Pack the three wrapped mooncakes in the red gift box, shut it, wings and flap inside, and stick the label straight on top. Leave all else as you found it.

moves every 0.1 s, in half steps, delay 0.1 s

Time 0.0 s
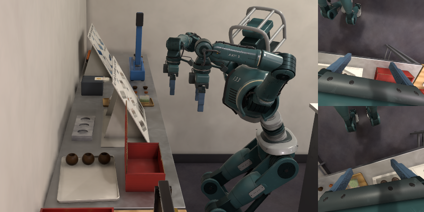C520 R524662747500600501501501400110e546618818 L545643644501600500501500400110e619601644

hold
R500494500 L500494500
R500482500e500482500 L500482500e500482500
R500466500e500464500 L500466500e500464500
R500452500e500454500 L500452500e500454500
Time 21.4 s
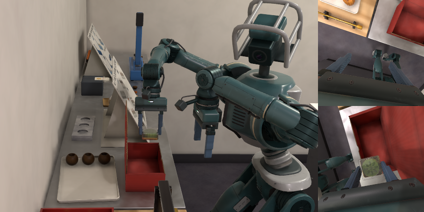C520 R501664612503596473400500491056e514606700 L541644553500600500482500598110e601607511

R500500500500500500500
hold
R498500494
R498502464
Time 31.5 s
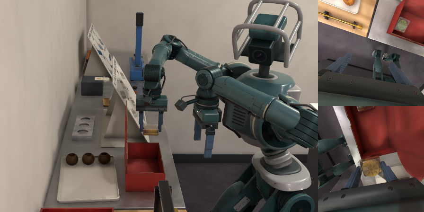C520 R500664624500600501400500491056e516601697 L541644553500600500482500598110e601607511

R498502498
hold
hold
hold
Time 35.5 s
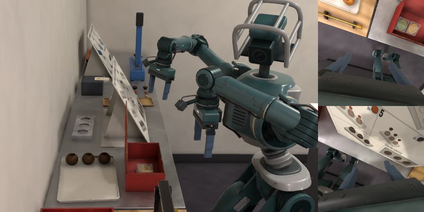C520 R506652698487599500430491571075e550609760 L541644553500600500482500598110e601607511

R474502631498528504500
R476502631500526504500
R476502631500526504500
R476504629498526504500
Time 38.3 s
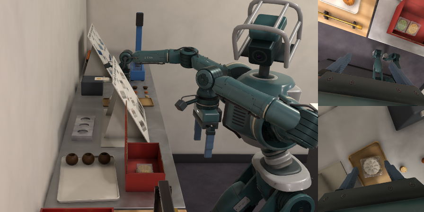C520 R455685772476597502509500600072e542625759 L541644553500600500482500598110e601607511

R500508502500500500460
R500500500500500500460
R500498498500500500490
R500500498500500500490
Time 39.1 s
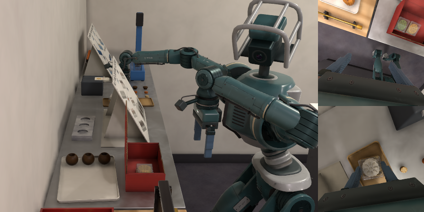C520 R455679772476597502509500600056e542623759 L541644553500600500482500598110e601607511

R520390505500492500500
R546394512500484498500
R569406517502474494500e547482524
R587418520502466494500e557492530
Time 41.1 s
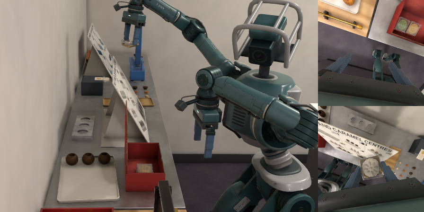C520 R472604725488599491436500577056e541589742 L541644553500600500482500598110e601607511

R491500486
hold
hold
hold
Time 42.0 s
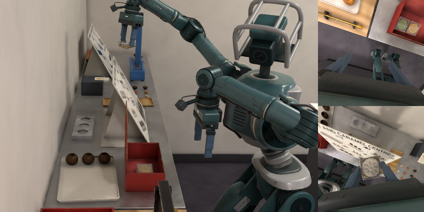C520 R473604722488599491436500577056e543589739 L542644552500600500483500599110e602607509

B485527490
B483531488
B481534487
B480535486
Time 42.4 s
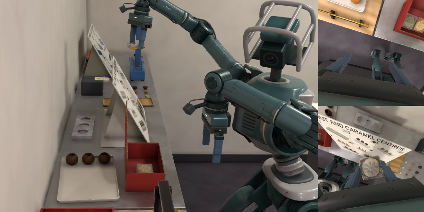C520 R485604715488599491438499579056e555589730 L548644543500600500486500599110e606607498

B480535486
B482533487
B484529488
B487524490
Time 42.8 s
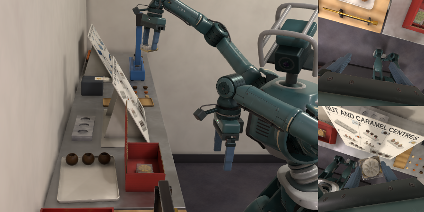C520 R498604707487599492441499581056e569589719 L555644533500600500490500599110e611607486

B490518493
B494511496
hold
R498502502
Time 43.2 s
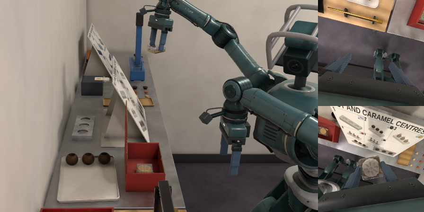C520 R503604704487599492442499582056e574589715 L557644529500600500491500600110e612607481

hold
hold
hold
R503518470500490500500 L470498509510478500460
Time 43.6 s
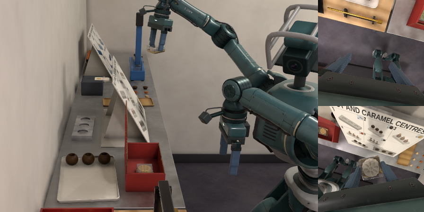C520 R503604705487599492442499582056e573589715 L557644529500600500491500600110e612607481

R505536438500480500500 L437496521518454499460
R506552412498472498500 L411496528526436495460
R508558400496468498500 L401496532530426493460
R511562394496466498500 L392494533532422489460e443474532
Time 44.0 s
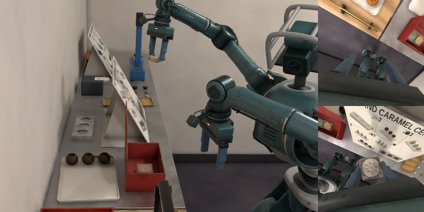C520 R504614688490599490428500570056e573593718 L540643534499599516452486586078e603602485

R511562392496466500500 L392494533535422483460e438474537
R509562392496466500500 L392492533535422479466
R509562392496466500500e475504481 L392492533535424475500
R509562392496464500500e471502475 L390492533533426471500
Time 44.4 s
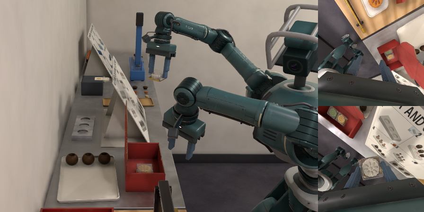C520 R506627666493599486414502550056e569595716 L518642541498592538412480543042e589598494

R511562390496464500500 L392492533533428469500
R509562392496466502500 L405494530531438469500
R509562392494466502500 L423494525527450473500
R507562392494466502500 L453496514515470483500
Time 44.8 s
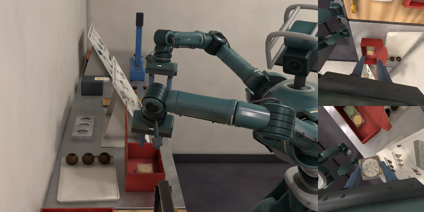C520 R509640644497598482404502527056e561597709 L498641547496583555400497497035e575601504

R501564394494466502500e454514446 L484498505506488494500
R480566405494466504500e451520436
R459570418494468504500
R450572446494472504500
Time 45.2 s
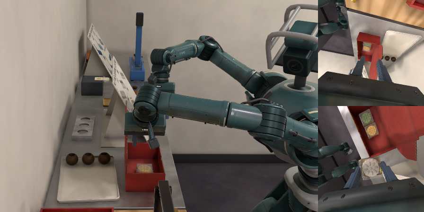C520 R506654624501598478400502503056e551601696 L496641548495582557400500491035e573601505

R453568472496476504500
R470542491498486504500
R488516497498494502500
hold
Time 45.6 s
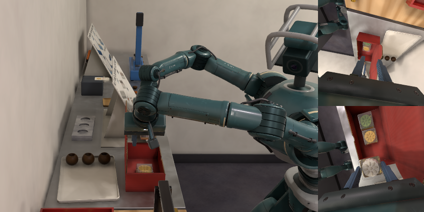C520 R499664620502597476400500492056e546607691 L496641548495582557400500492035e573601505

R500500502500500500500
hold
hold
R493504470
R487518441
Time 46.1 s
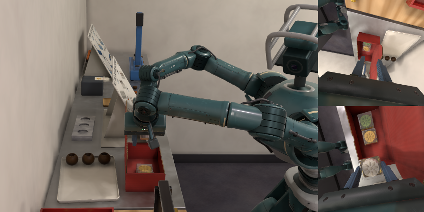C520 R499664620502597476400500491056e545608690 L496641548495582557400500492035e573601505

R489552439
R492580462500502500500
R497586484
R498574494e490530494
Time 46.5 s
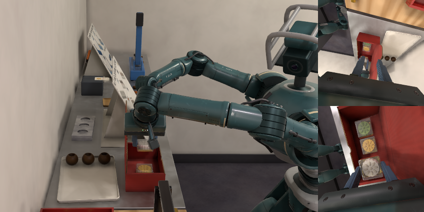C520 R497676609502597476400500492056e541615682 L496641548495582557400500491035e573601505

R500554498e494518496
R500536500500500502512
R500518502 L500500500
R500506502500500500500
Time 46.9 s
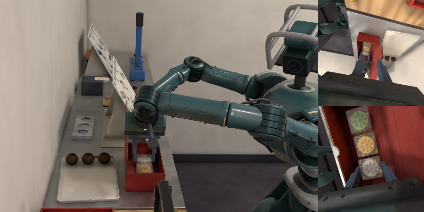C520 R497686609502597476400500492058e540617681 L496641548495582557400500492035e573601505

hold
R500494500 L498500502502500500500
R500466500 L492498508516500501500
R500432502500500500467 L485494515534500501500
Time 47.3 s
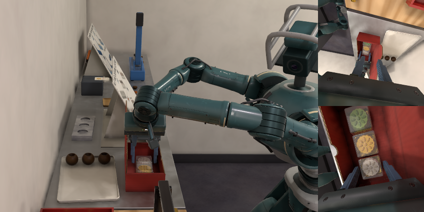C520 R497685609502597476400500492068e541617681 L496640548495581559400500492035e573602505

R498404508498500504500 L481492521548500504500
R495396520494498510500 L477488525556500504500
R490406548483496521500 L477486527560500505500
R485422575475494533500 L475486525560500505500
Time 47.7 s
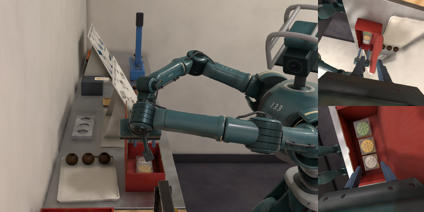C520 R496666612497596472401494491046e545609690 L491639553493555583400500492035e570614502

R482434591470494541500e562496631 L475486525560500507500
R482440593472494543500 L477486523560500507500
R484448585476494539500 L479488517554500504500
R487458572481496533500 L481490513544500502500
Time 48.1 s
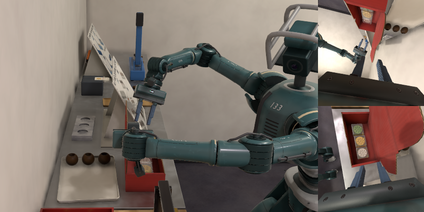C520 R493652630472584453407464491035e559610715 L487636558492516598400500492035e566627503

R492476542487498519500 L490494508526500501500
hold
R498500498500500500500
L500500500
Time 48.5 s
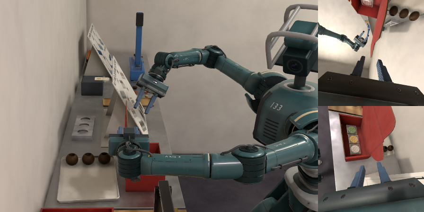C520 R491648637464576446412453493035e563613721 L485635559491500600400500491035e565631504

R500500502 L500500502
hold
L500500502
L500500504
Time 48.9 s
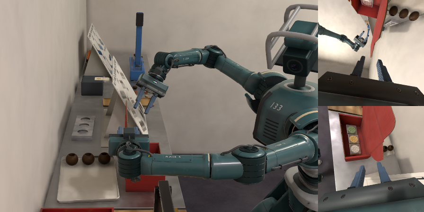C520 R491648638464576447412453493035e563613721 L485635559491500600400500491035e565631504

hold
hold
hold
L497500524500500500485
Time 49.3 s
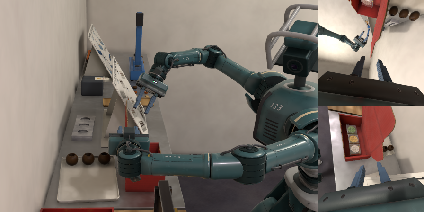C520 R491648638464576447412453493035e563613721 L485635560491500600400500491035e565631504

L494502550
L494502558
L496500544500500500474e494494510
L499500524e496492506
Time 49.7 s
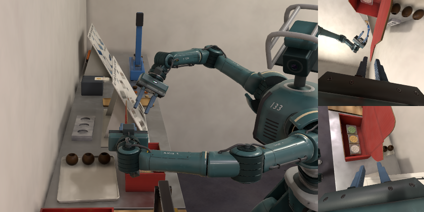C520 R491648638464576447412453493035e563613721 L484635569492500600400500492016e563630506

hold
hold
L502500500500500502500
L512502501499500516500
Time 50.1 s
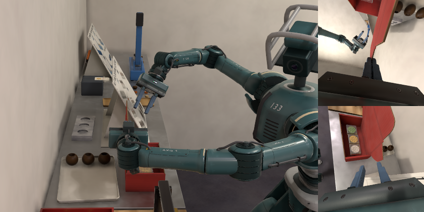C520 R491648638464576447412453493035e563613721 L484635571492500600400500492002e563630507

L526502501499498532500
L546508504496498552500
L558512504495500568500
L562520505493500576500
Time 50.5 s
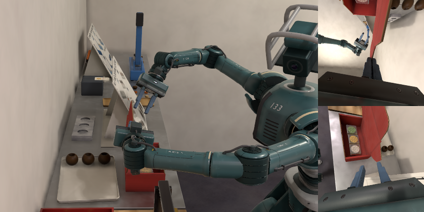C520 R491648637464576447412453493035e563613721 L491636571491500600404472491002e570632498

L560526505493500578500
L552528502495500572500
L544528502495500562500
L530522501496500544500e523510483
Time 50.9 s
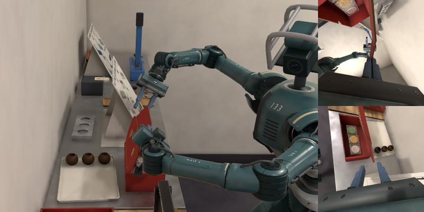C520 R491648638464576447412453493035e563613721 L502640572491500600430428494002e579637491

L516516501497500528500
L506508498499502514500
hold
L498502498500500502500
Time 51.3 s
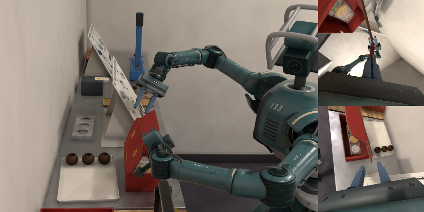C520 R491648638464576447412453493035e563613721 L506643573492500600444417495002e580638490

hold
hold
R489526483500500500485
R477550467
R476556463
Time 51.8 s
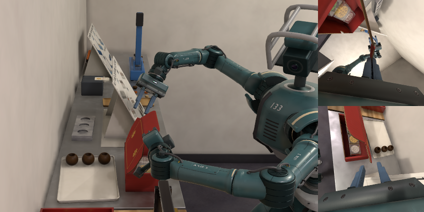C520 R490651635464577447412453493030e560614719 L506643573492500600444417496002e580638490

R481542473500500500475e479500477
R491524486e489500487
hold
hold
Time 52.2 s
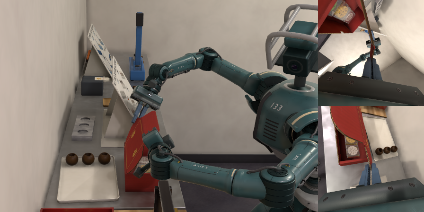C520 R487658631464576447412453493003e557615716 L506643572492500600444417495002e580637490

L500502500500500504500
L502506500499500516500
R500500500500500500500 L504510500499500534500
L506518500496500554500
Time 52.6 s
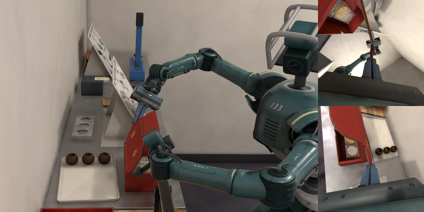C520 R487658631463576447412453493002e557615716 L506643573492500600450414496002e581639489

L506524500495500570500
L504528500495498580500
L500528500492498586500
L494528500492498588500
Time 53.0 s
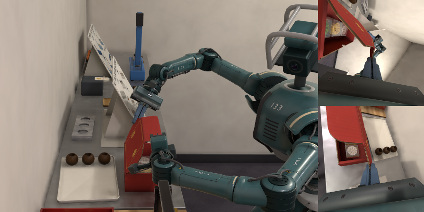C520 R487658631463576447412453493002e557615716 L508648573492500600498400500002e582645490

L490528500492498588500
L486526499494498588500e496526510
L482522499494498588500
L480518499494498586500
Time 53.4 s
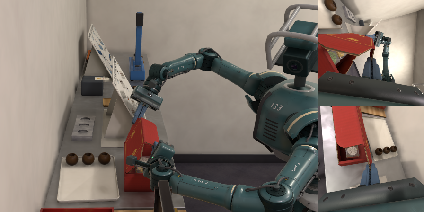C520 R487658631463576447412453493002e557615716 L506654572492500600557418505002e580651492

L478516497494498584500
L478512497495498578500
R500504500 L478508499497500570500
L480504499497500558500
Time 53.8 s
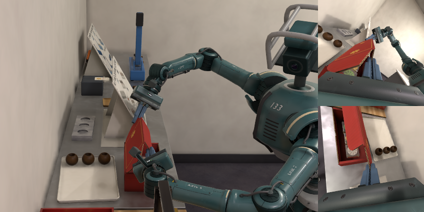C520 R487658631463576447412453493002e557615716 L501658572492501600592462508002e577656496

L486502499498500542500
L500498500502498506500
L512494501505500470500
L520490501507500440500e513480481
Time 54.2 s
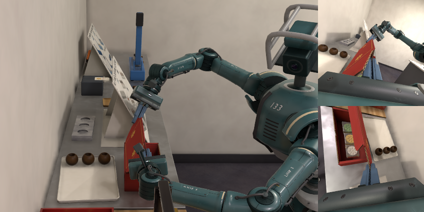C520 R487658630463576446412453493002e557615716 L500658572491501600597478509002e577657496

L524486503507500424500e517474477
L526482503510500414500e515474479
L524480501510500412500e515472481
L518478501510502418500
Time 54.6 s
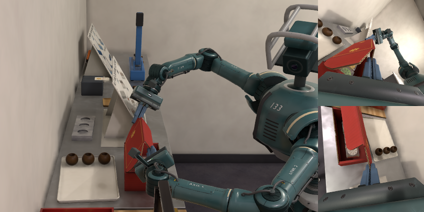C520 R487658631463576446412453493002e558615716 L504655572491500600570429507002e581651492

L514478501507502426500
L510484500504502444500
L506488500504500460514
L504494500503502480500
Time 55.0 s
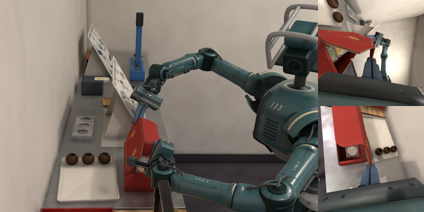C520 R487658631463576447412453493002e557615716 L507651573491500600530405503002e582647490

hold
hold
L500500496500500500519
L501500466496498506500
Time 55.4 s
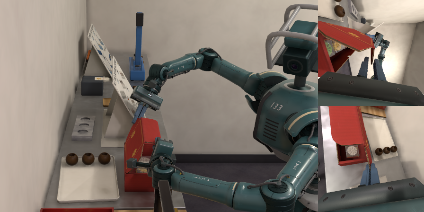C520 R487658630463576447412453493002e557615716 L507651573492500600524403502020e582647490

L503498438489496516500
L499496438476492535500
L494494456464490556500
L491492470453492566500
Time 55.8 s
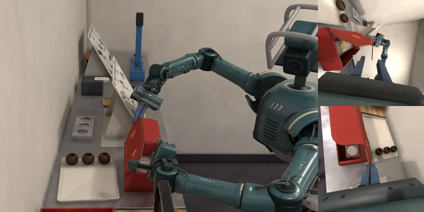C520 R487658630463576447412453493002e557615716 L507650562487510599540410514035e587643486

L491490472449494566500e525464483
L491490470447500566500e519460487
L493492470445504564500
L493492470443510560500
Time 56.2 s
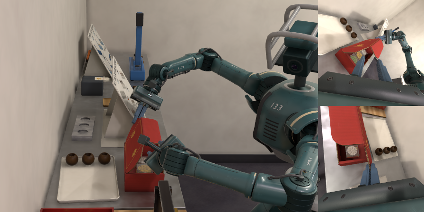C520 R487658630463576447412453493002e557615716 L506649556475533591572443540035e591638483

L491494470442514556500
L487496475440518551500
L485502481438520549500
L480510491436524547500
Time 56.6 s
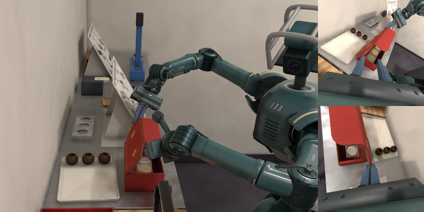C520 R487658630463576447412453493002e557615716 L504647550464558573590503543035e591631483

L478514497436526543500
L478514501442526536500
L480512501451522526500
L488510501469512515500
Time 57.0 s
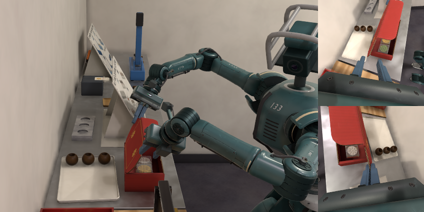C520 R487658631463576447412453493002e557615716 L499650549457574551589542515035e586628486

L496504502490504506500
L500502500
hold
hold
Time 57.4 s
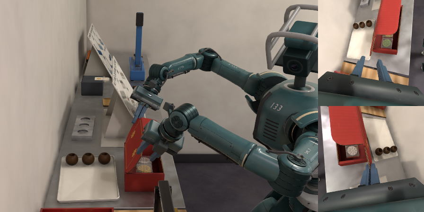C520 R487658630463576447412453493002e557615716 L498651549455576546588547508035e586627486

hold
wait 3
L487524515500500500485
L475546531500498500500e475504515
L472552535
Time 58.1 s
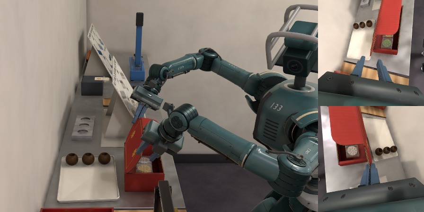C520 R487658631463576447412453493002e557615716 L497654551455576546588547508029e583628488

L477536525500498500476
L487522511
hold
hold
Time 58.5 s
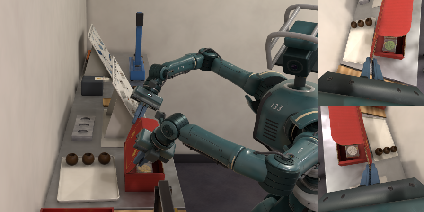C520 R487658631463576447412453493002e557615716 L493661555455577546588547509003e580629490

R500502500500502500500 L500502500500498500500
R504504500494514498500 L504502500506486500500
R508506498486528493500 L508506502514472497500
R512506497481544487500 L512506505522458491500
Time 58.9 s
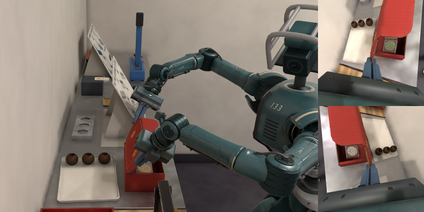C520 R487659631460575447411454501002e559615717 L493661555452575545587546516002e582630488

R512504495477556479500 L512504509527446485500
R512502491477562473500 L509502512529438477500
R511498486477566467500e493464476 L507498514527434471500
R507496482481568465500e486456461 L505496518525432471500
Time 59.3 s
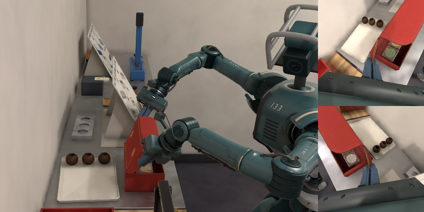C520 R490659629451573453415470543002e560610716 L496661557444573538577529557002e583628488

R507494480485570467500 L503494520521430471500
R507494476489572474500 L501494524517430475500
R507496474491572478500 L501496526515430481500
R507498472491570488500 L503498528513430489500e456470544
